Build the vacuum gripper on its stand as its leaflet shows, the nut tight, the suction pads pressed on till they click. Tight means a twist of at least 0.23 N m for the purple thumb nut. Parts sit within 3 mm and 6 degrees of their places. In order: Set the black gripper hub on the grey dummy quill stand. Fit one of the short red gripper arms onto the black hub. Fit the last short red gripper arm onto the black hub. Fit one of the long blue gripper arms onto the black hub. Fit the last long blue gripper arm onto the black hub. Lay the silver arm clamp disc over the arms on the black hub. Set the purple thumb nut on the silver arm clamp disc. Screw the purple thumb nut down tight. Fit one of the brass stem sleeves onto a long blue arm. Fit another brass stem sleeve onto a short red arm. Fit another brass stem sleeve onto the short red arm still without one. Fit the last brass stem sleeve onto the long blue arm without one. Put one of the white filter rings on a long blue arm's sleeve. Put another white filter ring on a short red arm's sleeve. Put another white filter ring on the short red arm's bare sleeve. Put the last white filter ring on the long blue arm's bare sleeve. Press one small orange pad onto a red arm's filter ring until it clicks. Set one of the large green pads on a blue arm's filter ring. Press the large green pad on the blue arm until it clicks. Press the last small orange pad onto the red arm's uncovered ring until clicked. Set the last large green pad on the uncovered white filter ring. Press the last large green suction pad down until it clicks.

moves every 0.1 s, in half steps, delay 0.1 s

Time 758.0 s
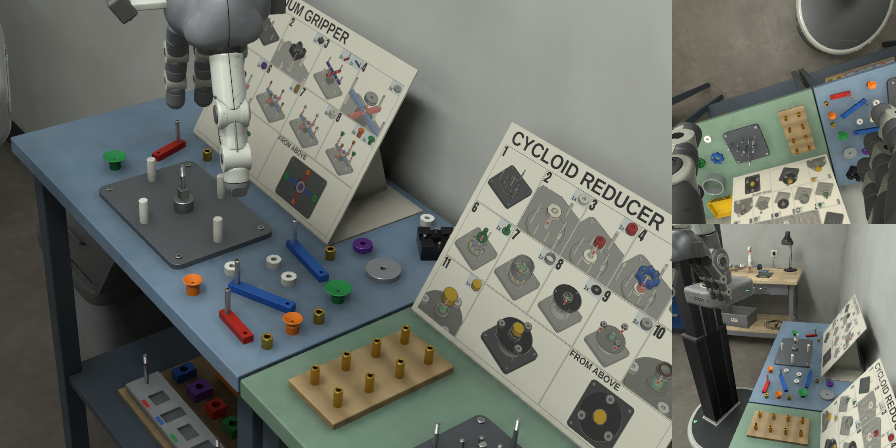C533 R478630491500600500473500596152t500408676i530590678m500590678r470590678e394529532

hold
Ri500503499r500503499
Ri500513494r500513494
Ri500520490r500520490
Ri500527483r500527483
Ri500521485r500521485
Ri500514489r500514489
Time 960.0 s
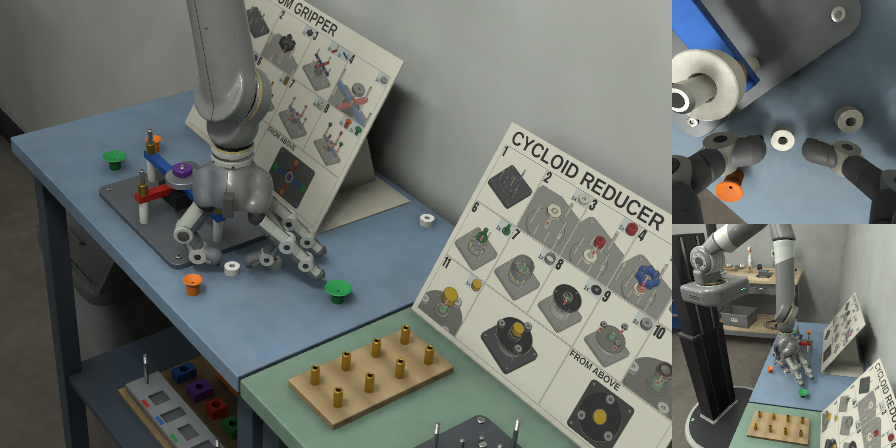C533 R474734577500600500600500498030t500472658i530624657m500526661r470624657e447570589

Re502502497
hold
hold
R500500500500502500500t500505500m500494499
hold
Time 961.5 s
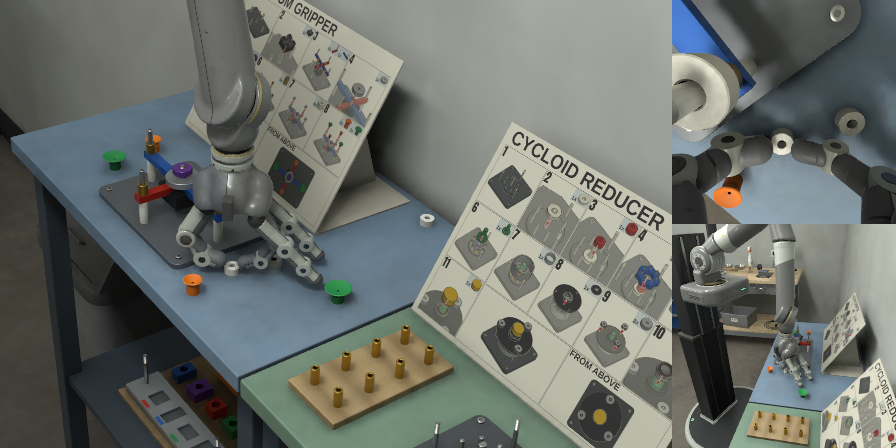C533 R474734577500600500600500497014t500478658i530621660m500516660r470620661e447571588

R485434509500490500500t500505497m500493497r500495503
R474422519500486500500t500506497i500495504m500492496r500494504
R460424532499480502500i500496503m500491496r500494504
R447432540499472502500t500507497i500495504m500490495r500496503
R440446545499468502500i500495503r500496503
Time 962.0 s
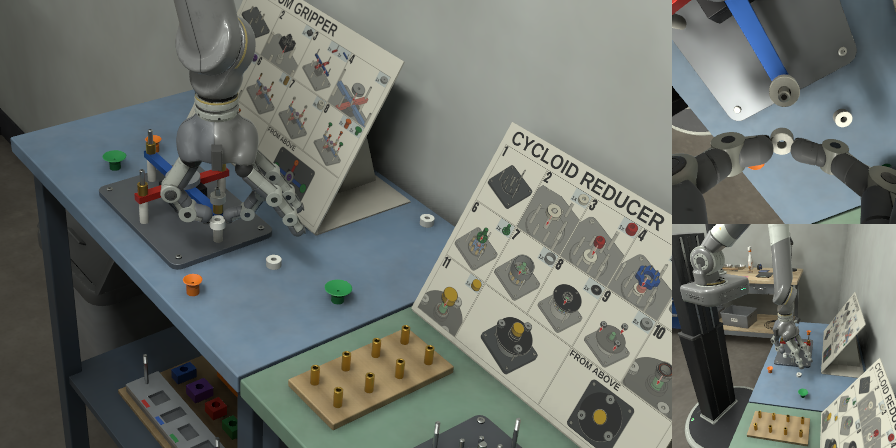C533 R467715582501600500599499511014t500478658i530613666m500516660r470612666e433556592

R436460547498468503500t500508496i500496503m500489494r500496503
R436470547498468503500
R435478549498466503500t500509495i500497502m500487493r500496502
R436484547499466502500
R440488545501470503500i500497502m500486493r500496502
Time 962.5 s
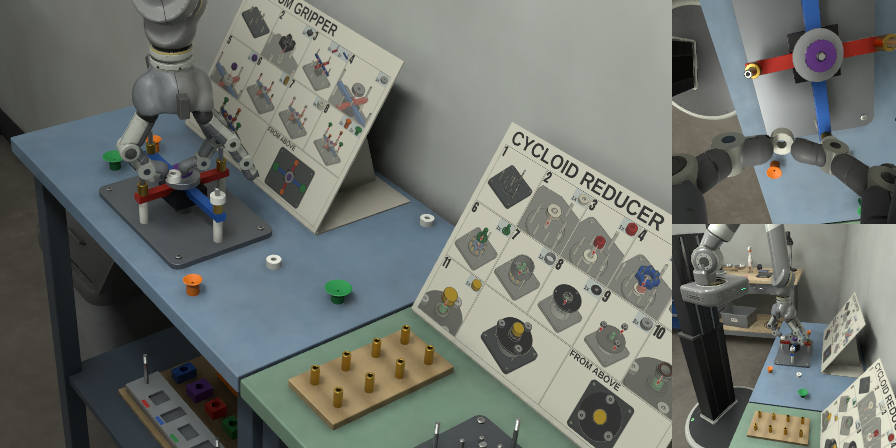C533 R449706596499600499591501541014t500479658i530608670m500516660r470606670e415545596

R445496539501474503500t500510495i500496502m500485492r500497502
R457504532499478502500
R473510521499486502500t500511494i500497502m500484491r500497502
R487514511499492502500i500496502m500483491r500496502
R495510504
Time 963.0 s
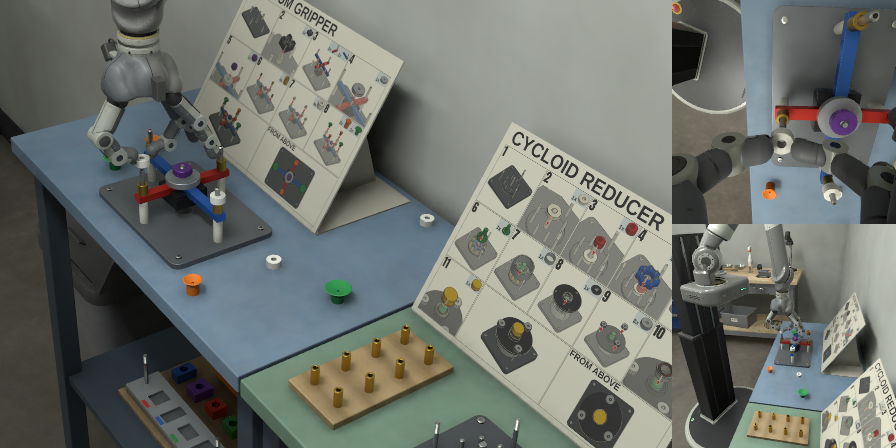C533 R438706604499600498581502559014t500479659i530603673m500516660r470602673e407543599

R497504501502500501500t500512493m500482490r500496502
Rt500513493i500496501m500481489r500496502
hold
Ri500497502r500497501
R502500501
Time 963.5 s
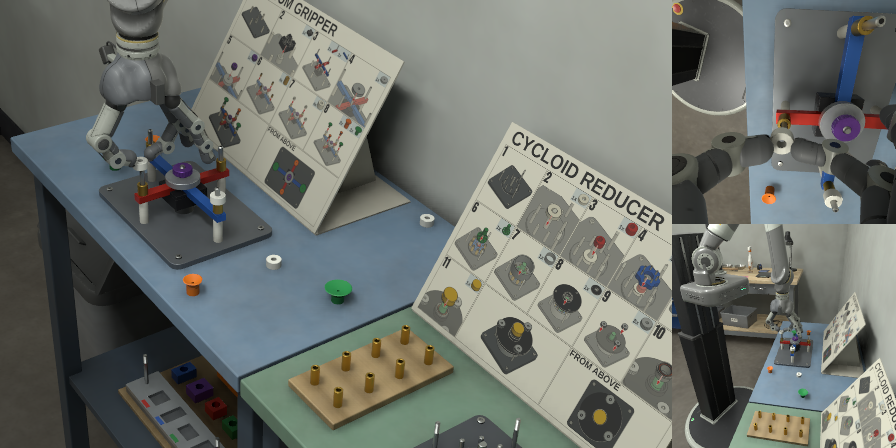C533 R437707604498600499581502559014t500479659i530596675m500516660r470597675e408544600

R503502499
R503504499
hold
R500504500
R500508500
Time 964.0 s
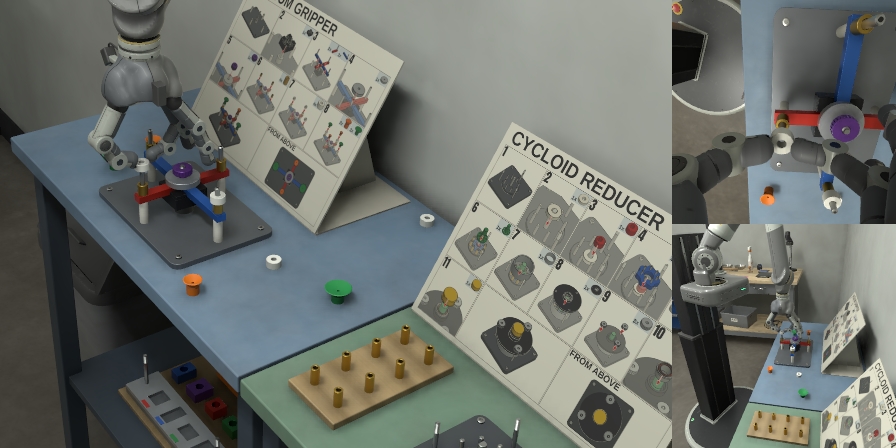C533 R438708605498600499581502559014t500479659i530596676m500516660r470595676e409545600

R501510498
R501510498
R500510500
R500510500
R500510500
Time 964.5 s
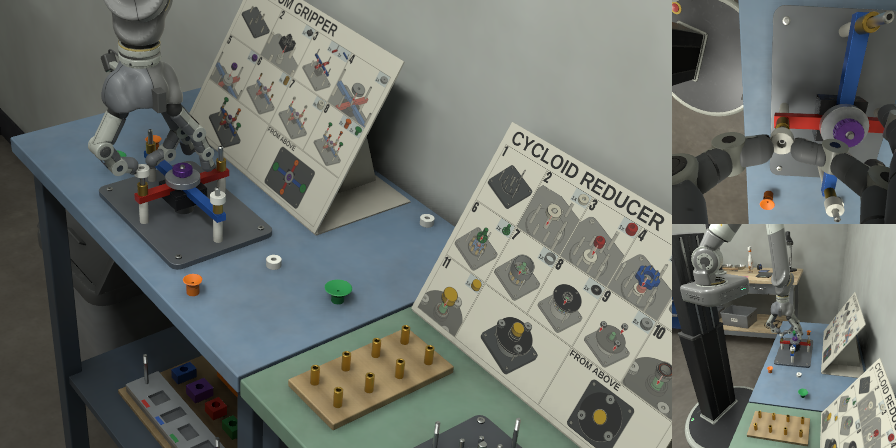C533 R438711604498600499581502559014t500479659i530596676m500516660r470595676e412546600

R500510500
R500510500
R500510500
R501510498
R500508500
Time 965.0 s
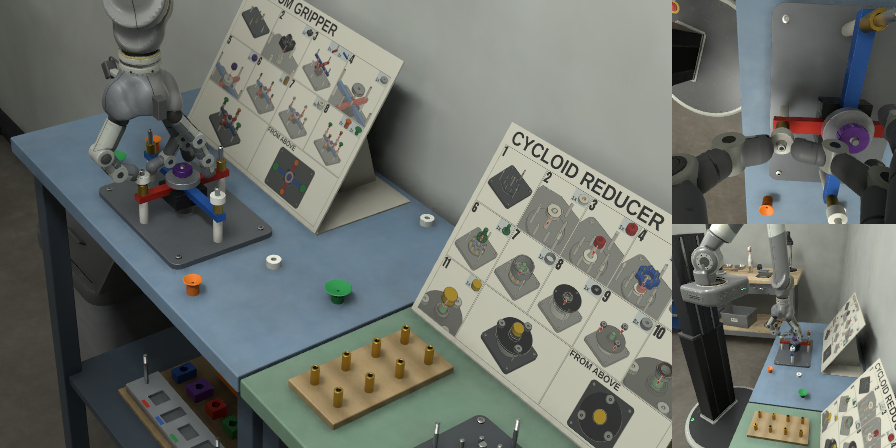C533 R438714604498600499581502559014t500479659i530596676m500516660r470595676e415548601

R500504500
hold
hold
Rt500510494m500485492r500499501
Rt500503498m500495498r500499500
R500498500t500499500m500501500r500500499
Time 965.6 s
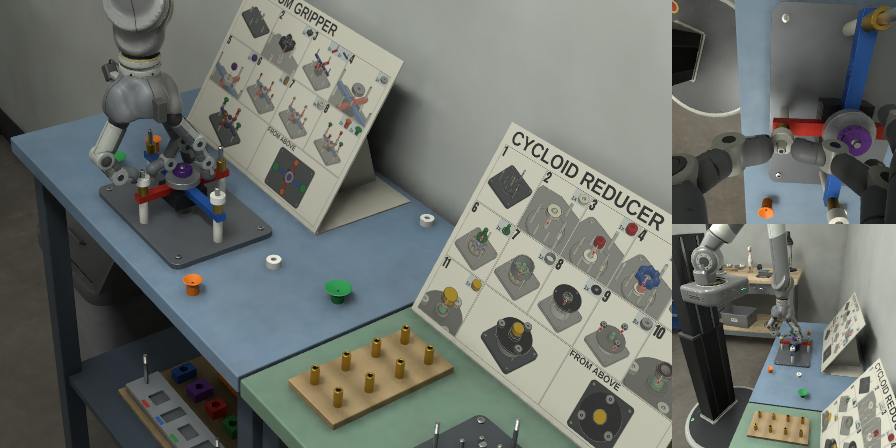C533 R438714604498600499581502559014t500479659i530596676m500516660r470595676e416549601

R500496500t500498500m500502500r500501500
R503480499t500496500m500504500r500501500
R507462497t500493500i500508496m500508500r500509496
R529458487500504500500i500517490m500508500r500518490e466478494
R555468475500508500500i500521487r500520488
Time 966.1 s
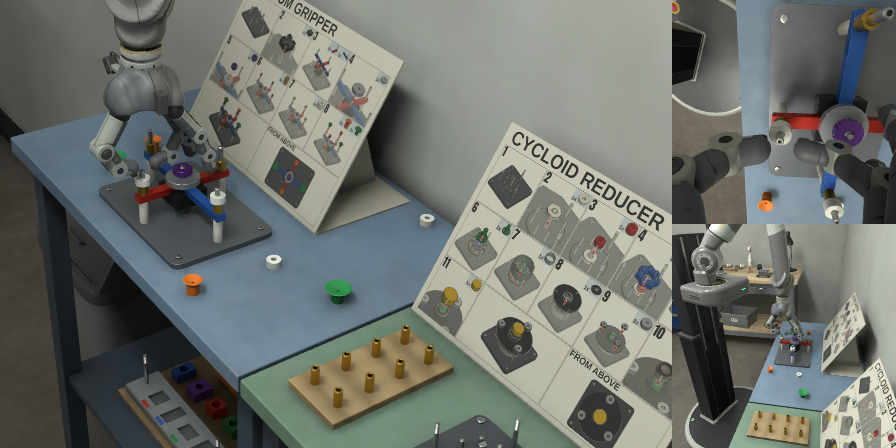C533 R439710604498600499581502559021t500475659i530597676m500520661r470597675e412546600

R578484468500510500500t500499500i500519487r500518488
R590498461500512500500i500513490r500512491
R592508460500512500500i500507494r500508494
R592516460499512497500i500503497
R590524461499512497500i500504496r500502498
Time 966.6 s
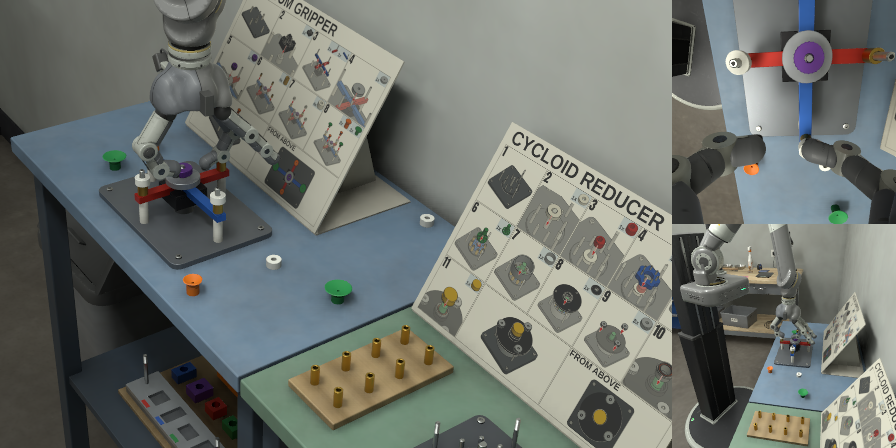C533 R459706595498600499586502551030t500472658i530621660m500526661r470623659e418548596

R588530463501512498500t500500499
R585538465501512498500r500502498e562548494
R579544466501512498500i500505496r500504497e560554494
R561548474501508498500
R542548481500506496500i500503497r500502498
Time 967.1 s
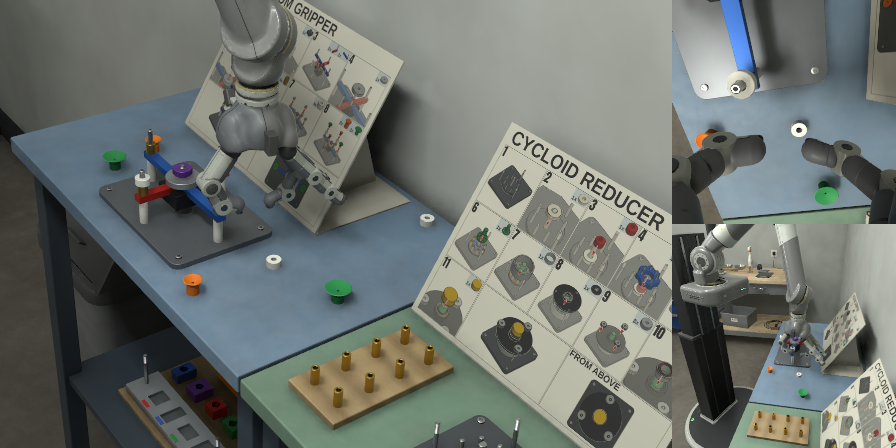C533 R483716585499600500591501541030t500472658i530622659m500526661r470623659e436561595

R522540490
R509528496
R502512501501500498500
hold
hold
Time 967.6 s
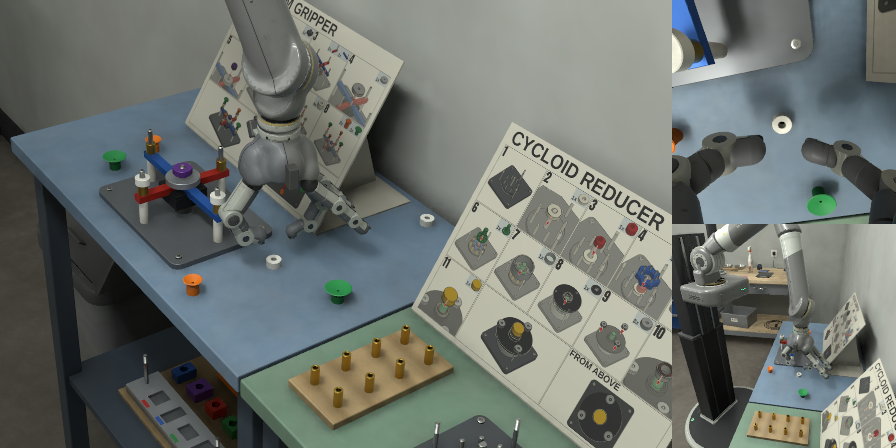C533 R489725582500600500592500538030t500472658i530625656m500526661r470625657e443569593

R498500499
R500504500
R500514500
R498528499
R498536499
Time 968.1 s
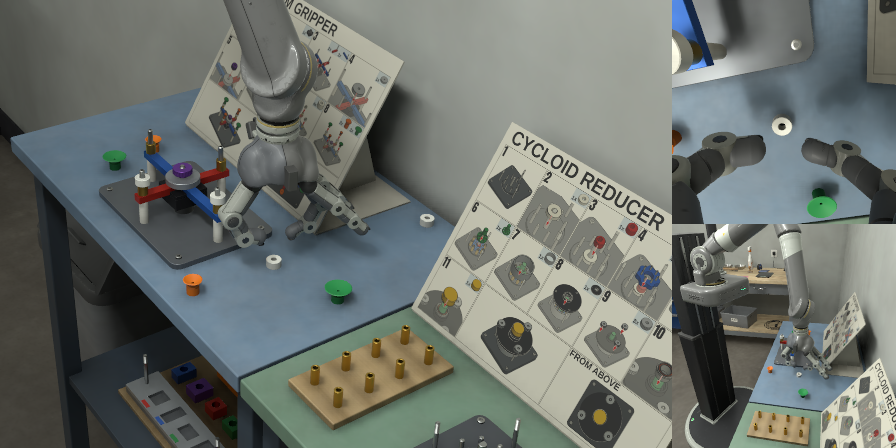C533 R489726583500600500592500538030t500472658i530625656m500526661r470625657e444570593

R500538500
R501528498500500500500
R498518499
R500508500
hold
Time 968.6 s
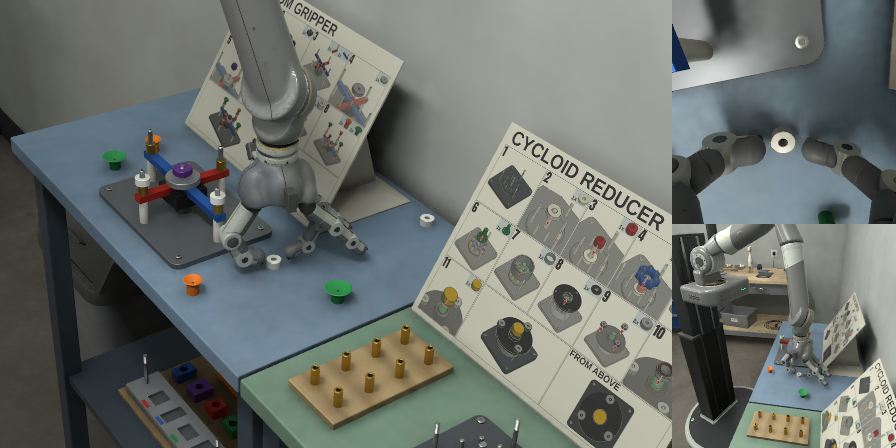C533 R489735582500600500592500538030t500472658i530625656m500526661r470625657e449576592

hold
R500500500
Rt500504500m500495499
R500500500500502500500t500505500m500494499
hold
Rt500503500m500495500
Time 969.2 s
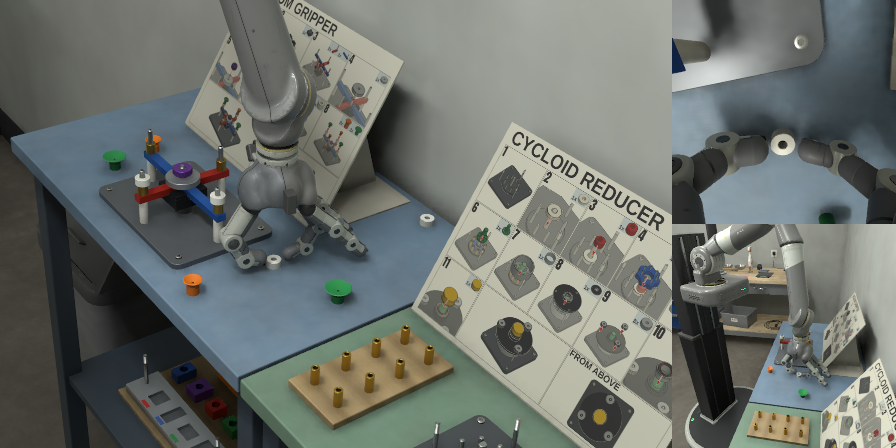C533 R489735582500600500593500538024t500474658i530625656m500522660r470625657e449576592

Rt500503500m500495500
Rt500503500m500495500
Rt500504500m500495500
Rt500501499i500499501m500497498r500499501
Rt500502498i500496504m500495497r500496504
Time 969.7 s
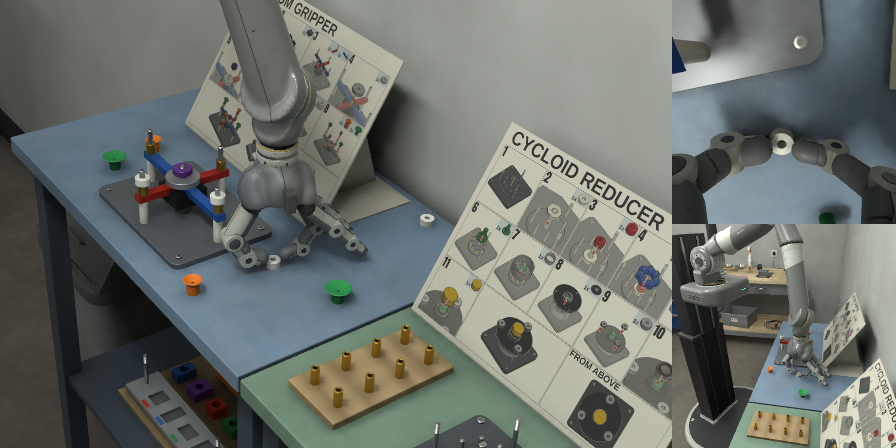C533 R489735582500600500593500538015t500478658i530625656m500517661r470625657e449576592

Rt500503498i500494505m500494497r500494505
R500498500t500504498
R500476500t500505498i500496503m500494498r500497503
R499448502500498500500i500494504m500493497r500495504
R495420509500492500500t500506497i500493505m500492496r500495504
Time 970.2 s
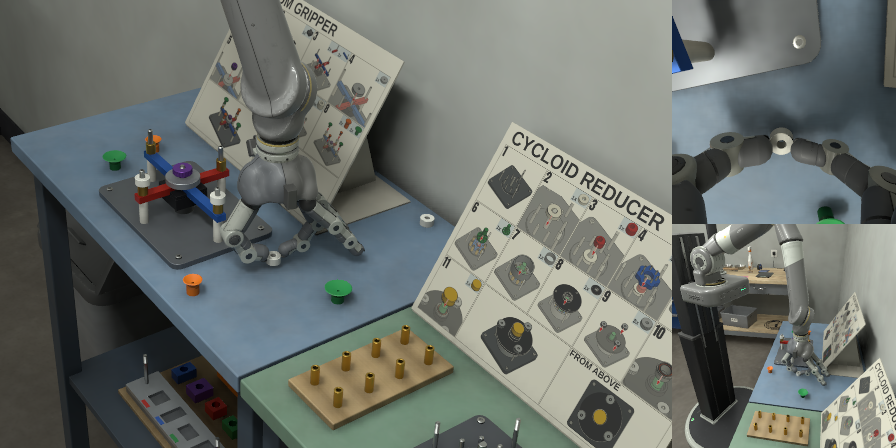C533 R489731582500600500593500538015t500478658i530618662m500516660r470619662e448574592

R491404515500488500500e440434517
R486400527499484502500t500507497i500495503m500490495r500497502e432432519
R479404539499478502500e429436513
R474416547499470502500t500508496i500496503m500488494r500497502
R469428554498466503500i500497502r500496503
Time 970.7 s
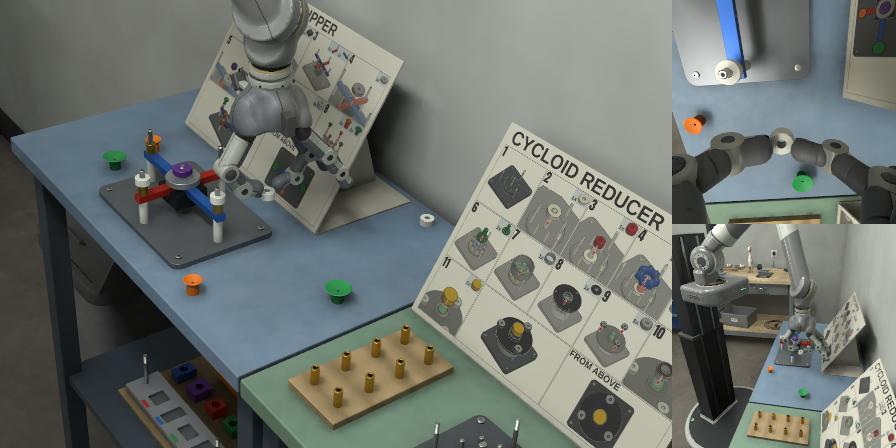C533 R485706589501600500585499552014t500478658i530610668m500516660r470613666e432556594

R469444558498464503500i500496503m500487494r500495503
R468460560499464502500
R466476559499462502500t500509495i500496502m500485492r500497502
R466486559499462502500t500510495i500496502r500496502
R468498560499464502500i500496502m500484491r500495503
